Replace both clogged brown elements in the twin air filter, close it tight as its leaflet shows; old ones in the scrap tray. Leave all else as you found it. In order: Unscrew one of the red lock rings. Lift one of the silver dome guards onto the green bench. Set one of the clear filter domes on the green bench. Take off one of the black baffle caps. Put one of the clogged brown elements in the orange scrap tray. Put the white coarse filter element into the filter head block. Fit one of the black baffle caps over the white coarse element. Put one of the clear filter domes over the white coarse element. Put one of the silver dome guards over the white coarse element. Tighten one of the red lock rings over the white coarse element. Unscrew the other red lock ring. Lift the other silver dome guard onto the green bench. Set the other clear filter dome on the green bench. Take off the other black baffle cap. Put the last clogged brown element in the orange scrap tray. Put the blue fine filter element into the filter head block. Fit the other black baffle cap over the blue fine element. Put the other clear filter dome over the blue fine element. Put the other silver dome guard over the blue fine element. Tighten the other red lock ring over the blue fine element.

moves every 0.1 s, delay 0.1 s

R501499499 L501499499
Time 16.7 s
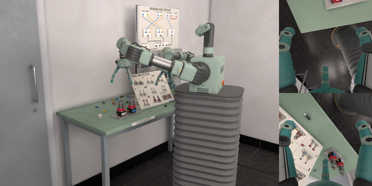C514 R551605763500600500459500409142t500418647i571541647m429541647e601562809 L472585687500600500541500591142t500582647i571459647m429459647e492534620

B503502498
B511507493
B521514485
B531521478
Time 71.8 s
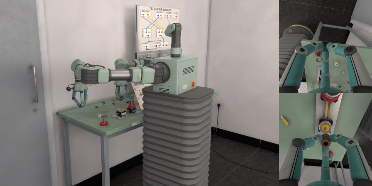C514 R464621723500600500540500408018t500484647i514509647m485509646e513568772 L406616652500600500401500511007t500511645i509493645m490494645e435559588

R544467541e540483539
R556485553i484489490e554497548 Le499500502
R564500561
R567505563
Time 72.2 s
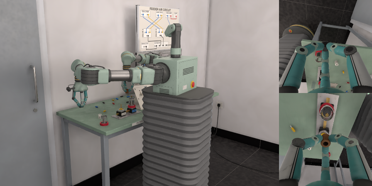C514 R479611738499600500540500408018t500484647i515508646m485509646e529562787 L406616652500600500401500511007t500511645i510493645m490494645e435559588

R568508563
R568509563
R568508563
R567507563
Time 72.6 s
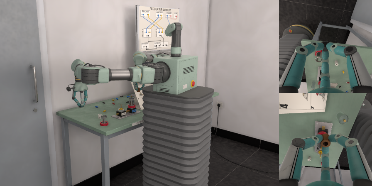C514 R498613756499600500540500408018t500484647i515508646m485509646e549563798 L406616652500600500401500511007t500511645i510493645m490494645e435559588

R568507563
R568507563
R568508563
R567508563
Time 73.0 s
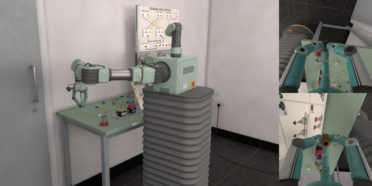C514 R522616778500600500540500408018t500484647i515508646m485509646e588563804 L406616652500600500401500511007t500511645i510493645m490494645e435559588

R567508563
R567507563
R567507563
R567507563
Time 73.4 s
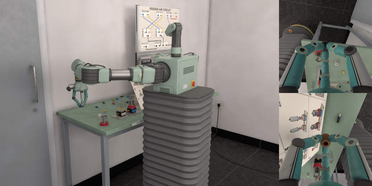C514 R543619799500600499540500408018t500484647i514508646m485509646e614563799 L406616652500600500401500511007t500511645i510493645m490494645e435559588

R567508563
R567508563
R568508563
R567507563
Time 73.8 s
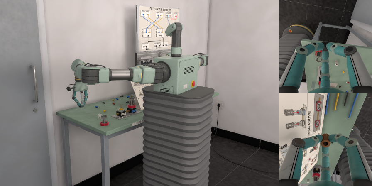C514 R564622819500600499540499408018t500484647i514508646m485509646e629564791 L406616652500600500401500511007t500511645i510493645m490494645e435559588

R567507562
R567507562
R567507562
R564508560
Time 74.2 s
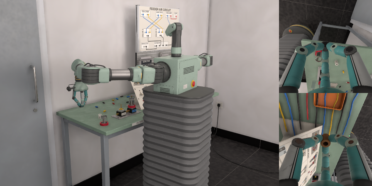C514 R585625839500600499540499408018t500484647i514508646m485509646e634563788 L406616652500600500401500511007t500511645i510493645m490494645e435559588

R556515552 Lt500477486i469520472
R544523540
R527526525
R514524513i485489491
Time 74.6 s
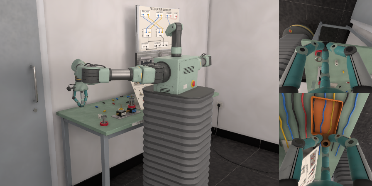C514 R601631854500600499540499408018t500484647i514508646m485509646e631564790 L406616652500600500401500511007t500511646i511495645m491494645e435559588

R505516504
hold
R500502499
hold
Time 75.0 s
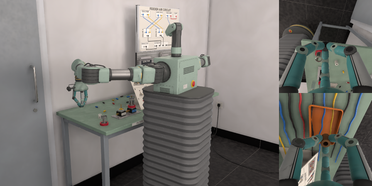C514 R603636855500600500540500408018t500484647i515508646m485509646e630565791 L406616652500600500401500511007t500511646i511495645m491494645e435559588

hold
R500498499 Li468517471m531517473
hold
hold
R499497498
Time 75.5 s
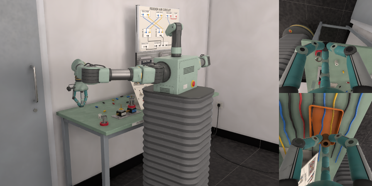C514 R603636855500600500540500408018t500484647i515508646m485509646e630565791 L406616652500600500401500511007t500511646i511495645m490494645e435559588

hold
hold
hold
R500500497500511500500
R499501496500524500500
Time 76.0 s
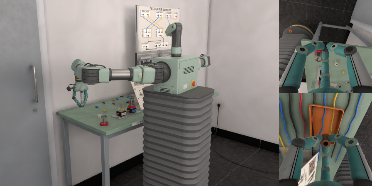C514 R602636855500600500538500408018t500484647i515508646m485509646e630565791 L406616652500600500401500511007t500511646i511495645m490494645e435559588

R499504495500540500500 Li467516472
R499505494500552500500
R500507494500559500500
R500507493500562500500
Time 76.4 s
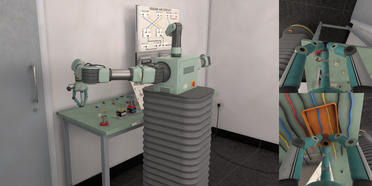C514 R602638854500600500490500401018t500484647i515508646m485509646e630565791 L406616652500600500401500511007t500511646i510494645m490494645e435559588

R499507493500563500500
R499507493500563500500
R499510494500562500500
R499515494500557500500
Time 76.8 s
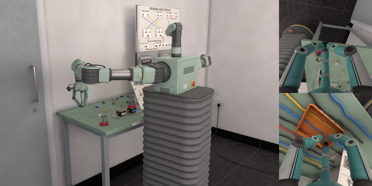C514 R602641852500600500429500430018t500484647i515508646m485509646e631565790 L406616652500600500401500511007t500511646i510494645m490494645e435559588

R499522495500542500500
R499527497
R500525498500510500500 Li469519472
R500520499
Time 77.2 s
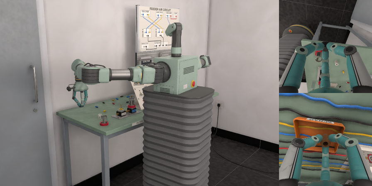C514 R601649851500600500408500460018t500484647i515508646m485509646e630567791 L406616652500600500401500511007t500511646i510494645m490494645e435559588

R501511499
hold
hold
hold
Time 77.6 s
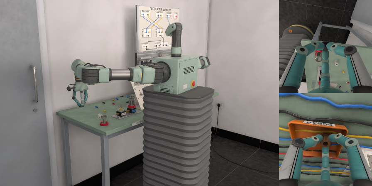C514 R601652852500600500408500461018t500484647i515508646m485509646e629568791 L406616652500600500401500511007t500511646i510495645m490494645e435559588

hold
Rt500507497i492495496m508495496
Rt500499500i499500500m501500500
Rt500498500i501501500m499501500
Rt500498500i502501500m498501500
Rt500497500i503501500m497502500
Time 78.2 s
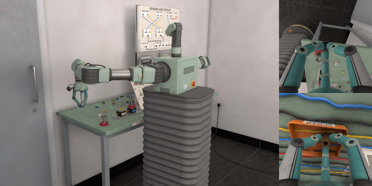C514 R601652852500600500408500461022t500481647i517509647m483510647e629568791 L406616652500600500401500511007t500511646i510495645m490494645e435559588

Rt500495500i505502500m495503500
Ri504502500m497502500
hold
hold
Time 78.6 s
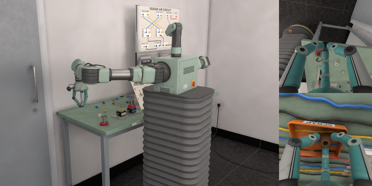C514 R601652852500600500408500461032t500476647i521511647m480512647e629568791 L406616652500600500401500511007t500511646i510495645m490494645e435559588

hold
R500494499t500496500i503503500m496502500
R500487499
R499473498
R498458496
R487452484501496500500
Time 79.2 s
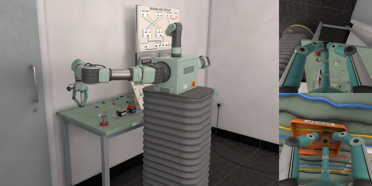C514 R601648851500600500408500460039t500472647i524514647m476514647e631566790 L406616652500600500401500511007t500511646i510495645m490494645e435559588

R469459465500491500500
R452469448500486500500
R441476438500483501500
R437478434500482501500
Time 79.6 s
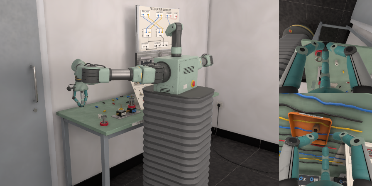C514 R591635841500600500412500452040t500472647i524514647m476514647e636563787 L406616652500600500401500511007t500511646i510495645m490494645e435559588

R436479432500481501500
R436480431500481501500 Lt500476485i468517471
R436480431499481501500
R436480432499481501500
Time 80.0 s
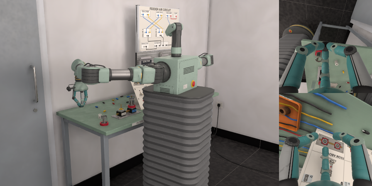C514 R573630823499600501423500437040t500472647i524514647m476514647e635563788 L406616652500600500401500511007t500511646i510495645m490494645e435559588

R437480432499481501500e457507524 Le500500502
R437480432500481501500e448506526
R437480432500481501500e437503527
R437480433500481501500e427502526
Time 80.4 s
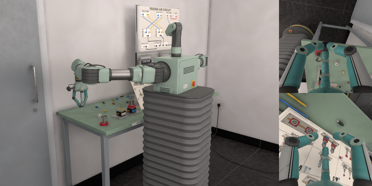C514 R552624801498600500437499422040t500472647i524514647m476514647e623565795 L406616652500600500401500511007t500511646i510494645m490494645e435559588

R437480433500482501500
R437479433500482501500
R437480432500481501500
R436480432500481501500
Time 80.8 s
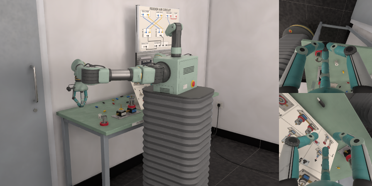C514 R529617778498600501457499410040t500472647i524514647m476514647e591566804 L406616652500600500401500511007t500511646i510494645m490494645e435559588

R436481432500481501500
R435483433500481501500
R433487435500481501500
R431493438500481501500
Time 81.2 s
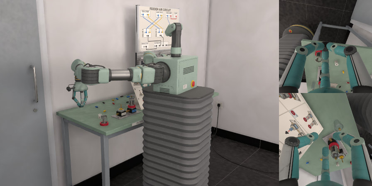C514 R507611757497600500477500403040t500472647i524514647m476514647e558563800 L406616652500600500401500511007t500511646i510494645m490494645e435559588

R428500441500481501500
R425508446500481501500
R424516450501481501500
R423523456501482501500
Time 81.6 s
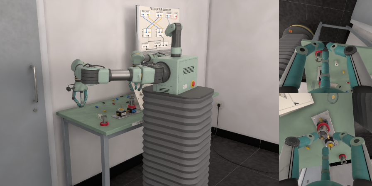C514 R484612738497600500498500400040t500472647i524514647m476514647e530562787 L406616652500600500401500511007t500511646i510494645m490494645e435559588

R422529461501482502500
R421533465500483502500
R421536467500483502500
R424536469500484502500
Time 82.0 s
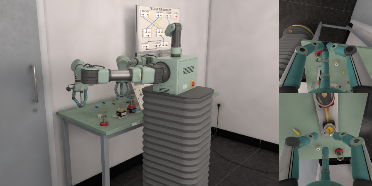C514 R458621725497600500517501401040t500472647i524514647m476514647e511566769 L406616652500600500401500511007t500511646i510494645m490494645e435559588

R429535471501484502500
R435534474501486502500
R445536479501488502500
R457539484501491502500
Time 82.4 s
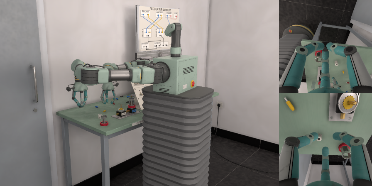C514 R435632716497600500534501406040t500472647i524514647m476514647e498571746 L405616652500600500401500511007t500511646i510494645m490494645e435559588

R473537491501494502500
R487531497
R496519501
R501509502
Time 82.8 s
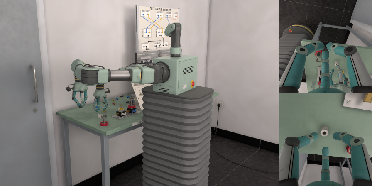C514 R425644712496600500540502408040t500472647i524514647m476514647e495577734 L406616652500600500401500511007t500511646i510494645m490494645e435559588

hold
hold
hold
hold
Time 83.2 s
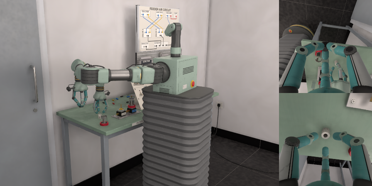C514 R425646712495600501540503408040t500472647i524514647m476514647e495577734 L406616652500600500401500511007t500511646i510494645m490494645e435559588

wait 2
R504499501
R504499502
hold
Li469519472m531517474
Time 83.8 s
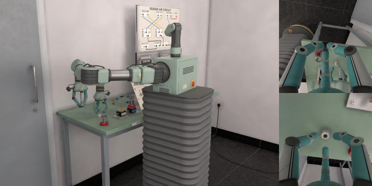C514 R425646713495600501540503408040t500472647i524514647m476514647e495578735 L406616652500600500401500511007t500511646i510494645m490494645e435559588

hold
hold
R502506500500500501500
R502513500500500502500
R502520501
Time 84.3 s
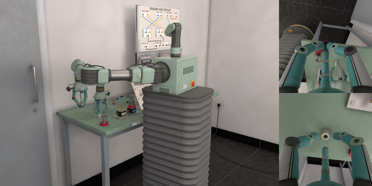C514 R425647713495600500540503408040t500472647i524514647m476514647e495578735 L406616652500600500401500511007t500511646i511495645m490494645e435559588

R502520501
R502515500
hold
hold
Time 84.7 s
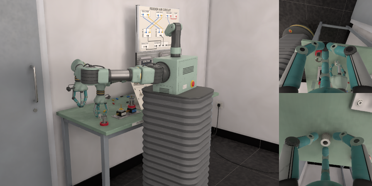C514 R425653713493600500540503408040t500472647i524514647m476514647e496582734 L406616652500600500401500511007t500511646i511495645m490494645e435559588

Rt500505500i496497500m504498500
R503499501t500506500i495497500 Li468517472
Rt500506500i495497500m505498500
Rt500506500i495497500m505497500
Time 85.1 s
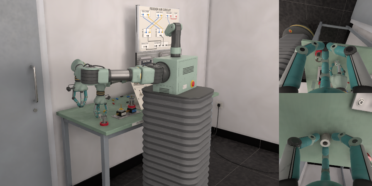C514 R425653713493600501540503408030t500478647i520512647m479512647e496582734 L406616652500600500401500511007t500511646i511495645m490494645e435559588

Rt500506500i495497500m505497500
Rt500506500i495497500m505497500
Rt500506500i495497500m505497500
Rt500503498i496497498m503498498
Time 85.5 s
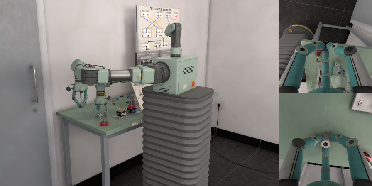C514 R425653713493600501540503408020t500483648i516509648m483510647e496582734 L406616652500600500401500511007t500511646i511495645m490494645e435559588

Rt500508496i490494494m510494495
Rt500512493i484491490m515491491
Rt500514493i483490490m517490490 Li467516472
hold
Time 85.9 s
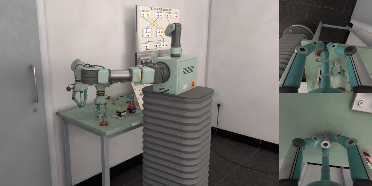C514 R425654713493600501540503408018t500484646i515509646m484509646e496583734 L406616652500600500401500511007t500511646i510495645m490494645e435559588

Rm516491491
hold
Rt500512494
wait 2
R502491500
R503483500
